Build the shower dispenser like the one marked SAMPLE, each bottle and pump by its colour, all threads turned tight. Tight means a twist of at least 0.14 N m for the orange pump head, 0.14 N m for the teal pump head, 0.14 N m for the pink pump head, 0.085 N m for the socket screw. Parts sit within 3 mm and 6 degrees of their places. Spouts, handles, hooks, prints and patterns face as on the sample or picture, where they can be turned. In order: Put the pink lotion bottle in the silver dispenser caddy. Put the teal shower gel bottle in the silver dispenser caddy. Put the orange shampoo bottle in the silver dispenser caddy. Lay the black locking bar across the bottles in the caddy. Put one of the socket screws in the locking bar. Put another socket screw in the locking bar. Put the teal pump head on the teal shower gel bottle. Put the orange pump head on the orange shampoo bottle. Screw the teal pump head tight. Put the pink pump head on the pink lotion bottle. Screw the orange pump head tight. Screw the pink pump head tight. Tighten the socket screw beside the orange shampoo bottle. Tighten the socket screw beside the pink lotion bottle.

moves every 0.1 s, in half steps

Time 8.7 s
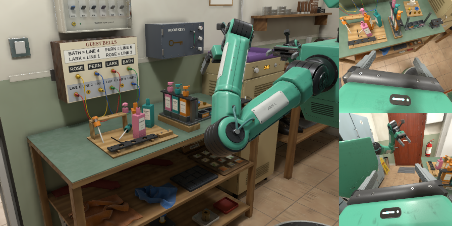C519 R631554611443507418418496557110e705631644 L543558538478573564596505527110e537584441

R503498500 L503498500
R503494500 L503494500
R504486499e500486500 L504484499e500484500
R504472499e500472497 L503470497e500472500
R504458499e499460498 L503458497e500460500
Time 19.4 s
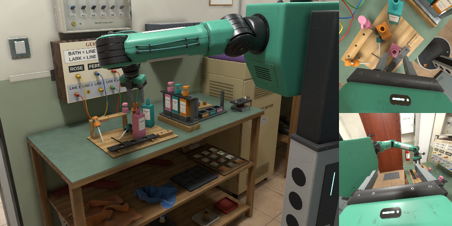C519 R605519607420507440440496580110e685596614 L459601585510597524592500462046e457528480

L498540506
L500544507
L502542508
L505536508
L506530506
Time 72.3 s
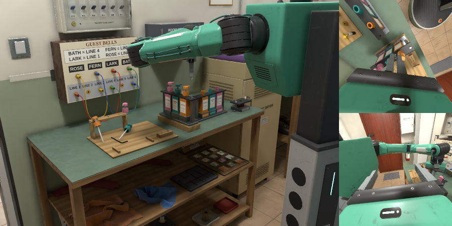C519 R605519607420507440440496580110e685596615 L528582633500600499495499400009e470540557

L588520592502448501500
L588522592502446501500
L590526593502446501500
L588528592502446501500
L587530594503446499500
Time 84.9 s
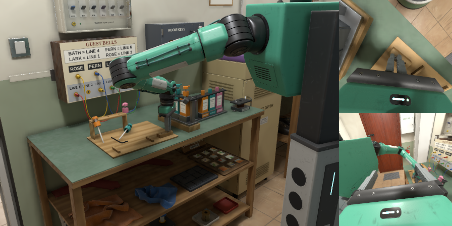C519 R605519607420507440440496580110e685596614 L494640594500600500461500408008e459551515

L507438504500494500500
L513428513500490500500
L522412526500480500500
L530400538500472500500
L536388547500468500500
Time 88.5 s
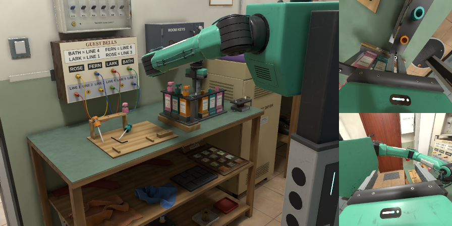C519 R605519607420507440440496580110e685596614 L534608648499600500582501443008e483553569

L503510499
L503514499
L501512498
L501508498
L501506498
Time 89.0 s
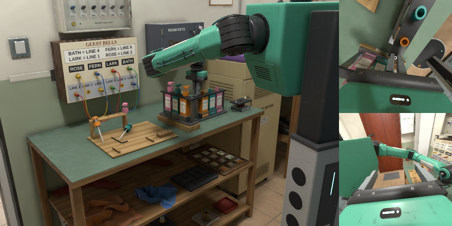C519 R605519607420507440440496580110e685596614 L534611648499600500582501443008e484554569

L501506498
L499508497
hold
hold
hold
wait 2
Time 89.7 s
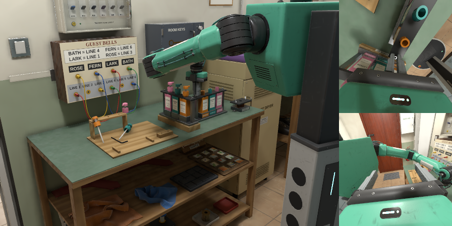C519 R605519607420507440440496580110e685596614 L534612648499600501582501443008e484555569

L499492497
L499482497
L499474497
L499466497
L500468496
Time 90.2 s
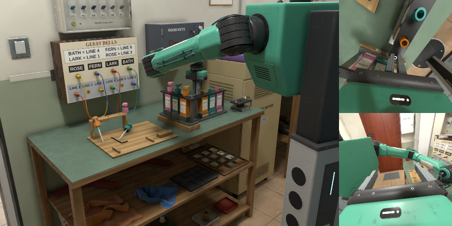C519 R605519608420507440440496580110e685596615 L534609648499600500582501443008e483553569

hold
hold
L499500502
hold
hold
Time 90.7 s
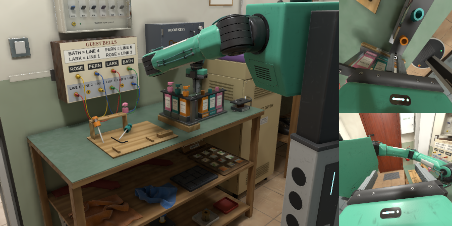C519 R605519608420507440440496580110e685596614 L534608648499600500582501443008e483553570

hold
hold
hold
hold
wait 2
L499504497
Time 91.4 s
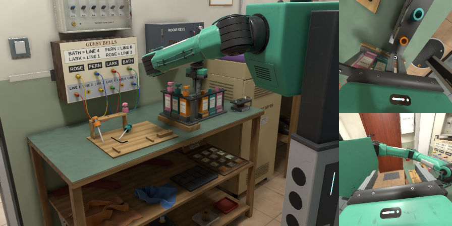C519 R605519607420507440440496580110e685596614 L534608648499600500582501443008e483553570

L499510497
L499512497
L499510497
L501508498
L501506498
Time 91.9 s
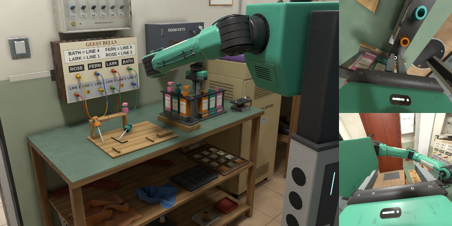C519 R605519607420507440440496580110e685596614 L534611648499600500582501443008e484554569

L501504498
L499504497
hold
L499500497
hold
L498498496500498500500
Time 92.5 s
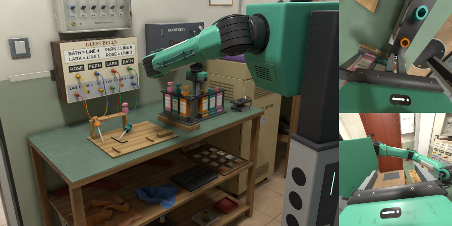C519 R605519607420507440440496580110e685596614 L534612648499600500582501443008e484555569

hold
hold
L500498496
hold
hold
L501498498
hold
hold
L498498499
hold
L499500497
L499502497
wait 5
L499494497
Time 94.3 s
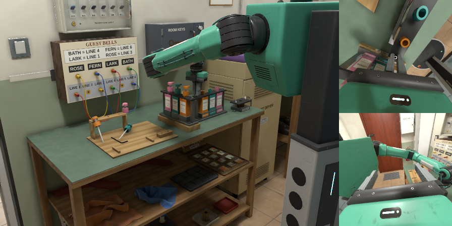C519 R605519607420507440440496580110e685596614 L534612648499600500583501444008e484555569

L499484497
L499474497
L499466497
hold
L500488496
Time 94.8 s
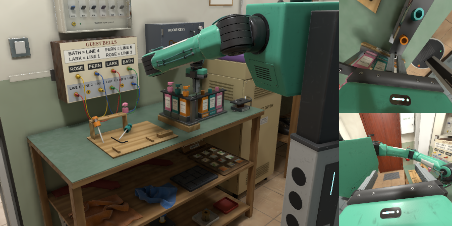C519 R605519607420507440440496580110e685596614 L534607648499600500583501444008e483553569

hold
hold
hold
hold
hold
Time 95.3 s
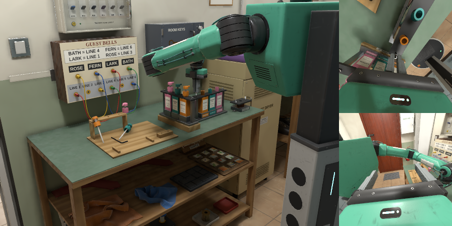C519 R605519607420507440440496580110e685596614 L534608648499600500583501444008e483553570

hold
hold
L501506498
L503512499
L503514499
L501510498
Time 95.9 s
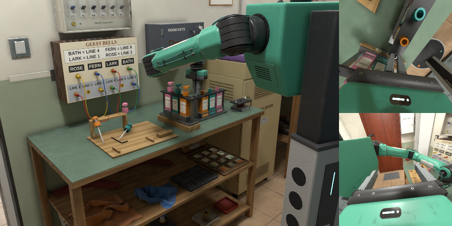C519 R605519607420507440440496580110e685596614 L534610648499600500583501444008e484554570

L499508497
L499506497
hold
L500500500
L498498499
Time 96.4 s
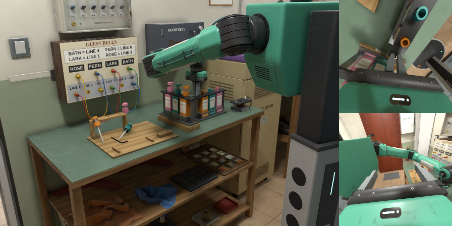C519 R605519607420507440440496580110e685596614 L534612648499600500583500444008e484555569

L499496497
hold
L500496496
L502496497
hold
L504496498
hold
L503496499
hold
L500496500
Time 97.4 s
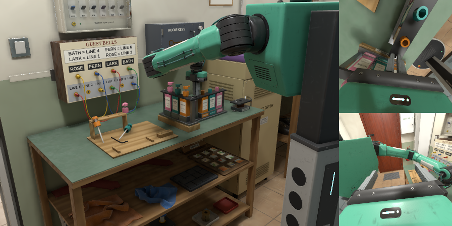C519 R605519607420507440440496580110e685596614 L534612648499600500583501444008e484555569

hold
L501498498
L501500498
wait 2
L501500498500526500500
L501500498500556500500
L501500498500582500500
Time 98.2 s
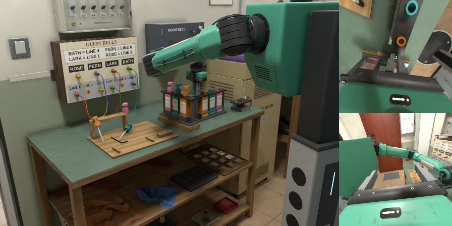C519 R605519607420507440440496580110e685596614 L534612648499600500565500424008e484554570

L502500497500598500500
L502500497501606498500
L502500497501608498500
L502500497500608500500
L502500497500608500500
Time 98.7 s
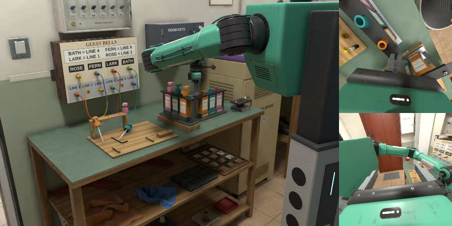C519 R605519607420507440440496580110e685596614 L534612648499600500475500403008e483549571

L502500497500608500500
L502500497501608498500
L502500497501608498500
L502500497500608500500
L502500497500610500500
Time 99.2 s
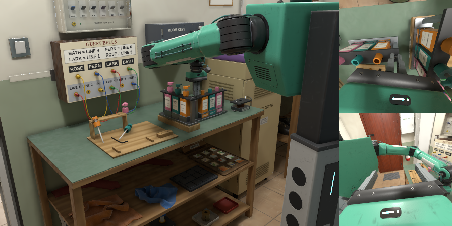C519 R605519607420507440440496580110e685596614 L534612648499600500406499466008e482545572

L502502497500606500500
L502500497500592500500
L502500497500570500518
L502500497501540498500
hold
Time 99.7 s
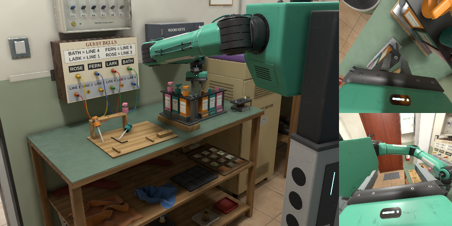C519 R605519607420507440440496580110e685596614 L534612648500600500404500528026e482543572

L499498497500502500500
hold
hold
L501480498
L499462497
L493450496500494500500
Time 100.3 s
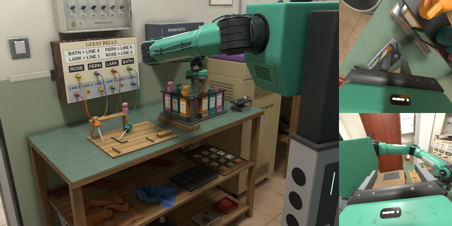C519 R605519607420507440440496580110e685596614 L534609648500600500404500528026e481541572

L485446490500486500500
L473438483503474499500
L461434472503464499500
L444426464501450498500
L433422457502438497500
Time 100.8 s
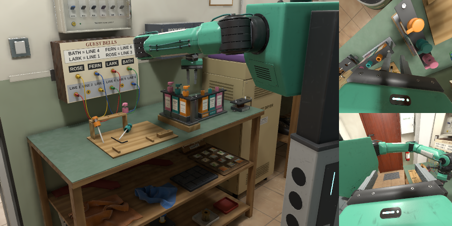C519 R605519607420507440440496580110e685596614 L526592643500600501400500501026e473534565

L425438454502430497500
L418462450502424497500
L415490448503418495500
L408508444503414495500
L408526444503414492500
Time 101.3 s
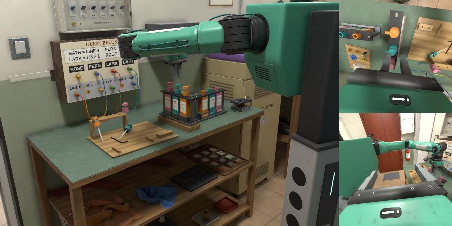C519 R605519607420507440440496580110e685596614 L504585630502600506423505436026e461531543

L407538445501412491500
L408552444501412491500
L410558445501414491500
L408562444502412489500
L407562445502412489500
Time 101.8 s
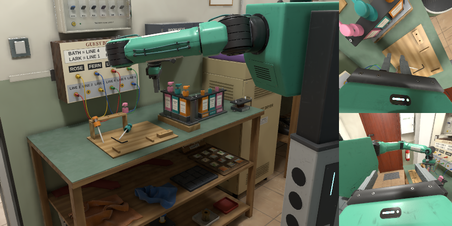C519 R605519607420507440440496580110e685596614 L479599616505599510493510401026e455535519

L408562446500414488500e494504435
L407564445499414487500e496498443
L408564446500414486500
L410562445501414487500
L415558448500418488500
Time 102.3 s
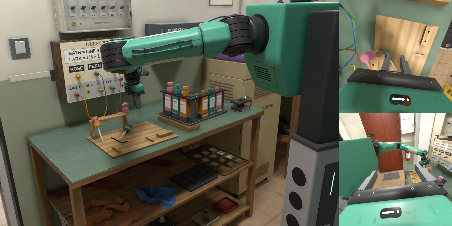C519 R605519607420507440440496580110e685596615 L454616602507599515567507426026e454536503

L423552453500426488500
L437548462499438490500
L452544472500454493500
L474540488500474496500
L489538498501488498500
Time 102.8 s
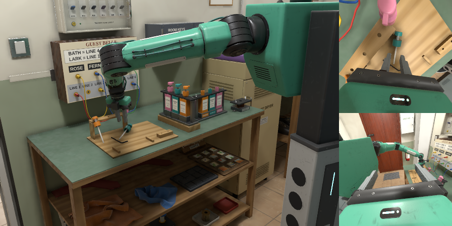C519 R604519607420507440440496580110e685596615 L439629593507598518594500466026e455538499

L500522500
L503506499
hold
hold
hold
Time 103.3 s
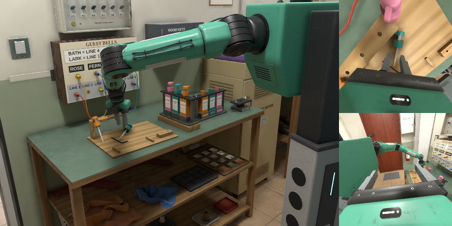C519 R605519607420507440440496580110e685596615 L438633593507598518595500468026e455539500

hold
L504496500
L506496502
hold
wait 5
L506512499501498506500
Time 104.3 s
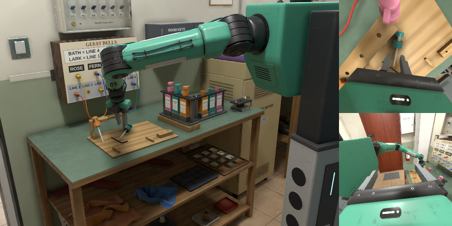C519 R605519607420507440440496580110e685596615 L439632594507598518595500467026e455539500

L510528499502496511500
L511540502502496511500
L508540505502496508500
L504538505
L504532505
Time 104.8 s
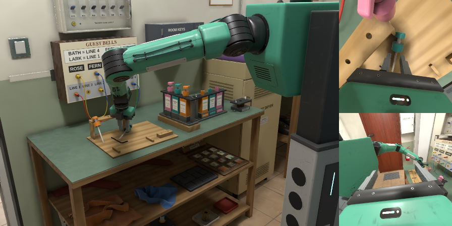C519 R605519607420507440440496580110e685596615 L440642595499598520595507470026e456543503

L503518502
L500504500
hold
L503496499
L503496499500500500474
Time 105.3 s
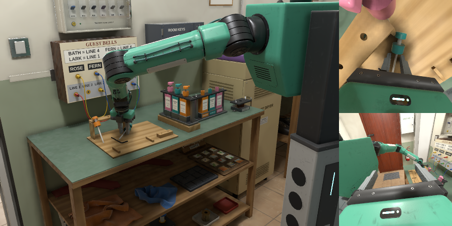C519 R605519607420507440440496580110e685596615 L440645595499598520595507470026e456544504

hold
hold
hold
hold
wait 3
R491508499490504489460 L503486488
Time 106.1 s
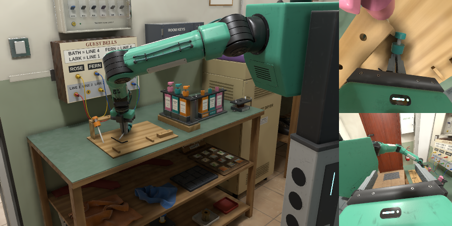C519 R605519607420507440440496580110e685596615 L440645595499598520595507470005e456544504

R479518499478508479460 L506474475
R468528498467510467460 L507462467
R461536499459514457472 L511452464
R450544501451518450500e514486511 L513440468501502498500
R443550499445520446500e507484514 L522434476501504498500
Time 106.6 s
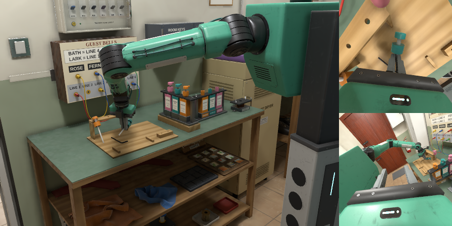C519 R595527607418515445454539580051e690594616 L442635588499598520595507470005e455537494

R441552500441522441500e500482519 L543438489505510496500
R442552501441524441500 L564446503507518493500
R441552500441528441500 L590448512512524489500
R441552500441528443500 L607448518514528485500
R441552500441532443500e469488518 L617446520515532484500
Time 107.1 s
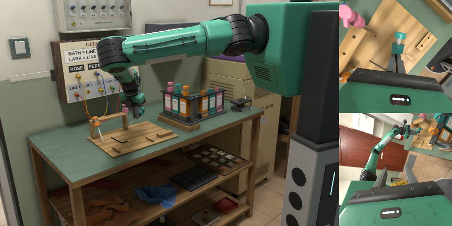C519 R578541607419531451504587548051e688589621 L460621589510596527589503455005e456531487

R441552500443534445500e461494516 L622444521515534484500
R441550500442538446500 L622442521517534485500
R441552500442540449500 L622442521517532485500
R443552499444544450500 L623442519515532484500
R443550499444546450500 L621444518515532484500e497506524
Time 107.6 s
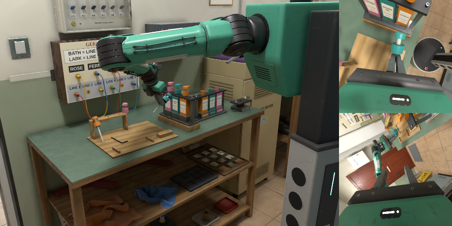C519 R562555607422545458554584490051e678588624 L491606594532588534572500431005e455531488

R443550499445548453500e441508496 L619444519515534484500e495506530
R443550499445548453500 L617444518517532485500e496510536
R443552499446550454500 L606450516514528485500
R443550499448550455500 L591454513513524487500
R448548495455544459500 L568466508509518489500
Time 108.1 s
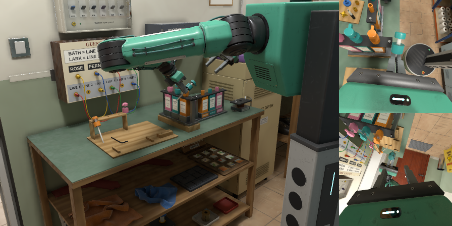C519 R546569608427559465563537432051e662590622 L519593599552578533552502414005e455534496

R452542493464536467500 L547476504506512494500
R462536490477524480500 L525488502504508498500
R471528489489512491500
R487514491
hold
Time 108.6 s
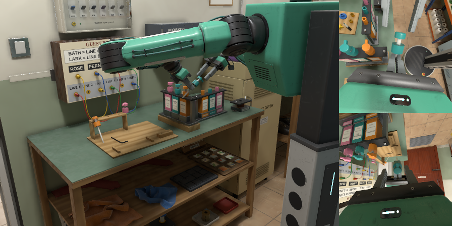C519 R536578606432565466553513416051e653591619 L525590600557576532546503411005e455535498

hold
hold
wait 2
R506496499
hold
L504498498
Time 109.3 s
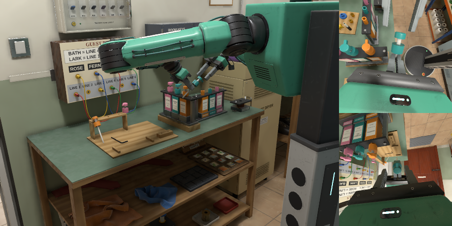C519 R537577606431565466553513416051e653591619 L525590600557576532546503411005e455535498

hold
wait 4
R495502492497504498500
R488506485492508495500
R481512478487510494500
R476516478487510494500
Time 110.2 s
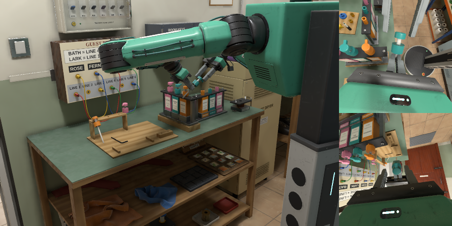C519 R534579603432565466550507413051e651592617 L525590600557576532546503411005e455535498

R478518479492508495500
R480520483
R483518486498502499500
R485514490
R493508493
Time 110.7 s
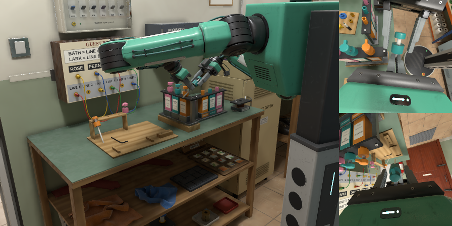C519 R528584599432565466546502411051e646594614 L525590600557576532546503411005e455535498

R499502497
hold
R503498499500500500460
R503498499500500500460
R503498499500500500460
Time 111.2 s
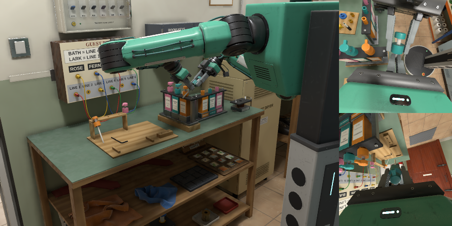C519 R528585599432565466546501411031e646594614 L525590600557576532546503411005e455535498

R504498498502500501490
R504498498502500501490
R504498498500500500490
hold
hold
L501498498500498500500
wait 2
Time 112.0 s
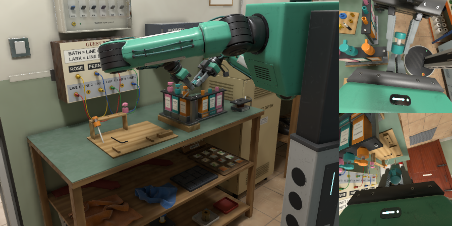C519 R528585599432565466546502411031e646594614 L525590600557576532546503411005e455535498

L503498499500500500525
hold
L503498499
hold
hold
hold
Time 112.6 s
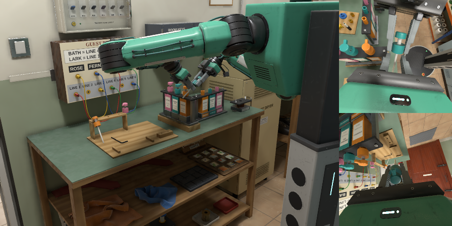C519 R528585599432565466546502411031e646594614 L525590600557576532546503411030e455535498

R506492506512488503500 L493484493
R509484515525474506500 L481472485
R514478526537460509500 L465464480501502503500
R517474530546450513500 L456468476502506508494
R520468536555440514500 L440492476504512519500
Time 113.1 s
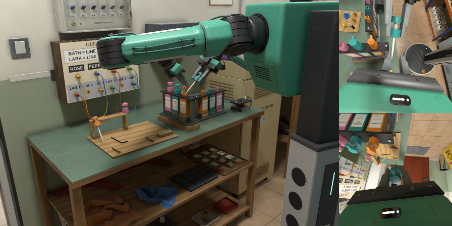C519 R530580605438570466570530435031e647587622 L516584596555578532544506410024e455531492

R522468540560434514500 L425520476507520530500
R520466543561432515500 L405542475507526540500
R520466543560430517500 L391550471508530548500
R521466542559430516500 L383554468507534552500
R521466542558428513500 L378554467504536553500
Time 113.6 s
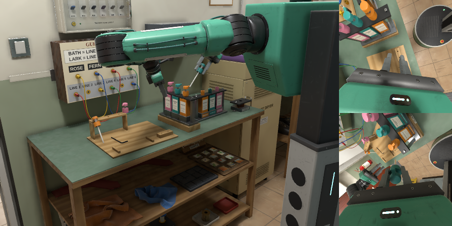C519 R535572616448580471582557510031e648570635 L489596588529592526513523404024e456527484

R521466542556426512500e497442531 L376554468503536552500
R521468542553424510500 L376552468503536552500
R521474542551424509500 L377552469500536552500
R522478543551422509500 L377552469497536553500
R522490540545420507500 L377550469495536552500
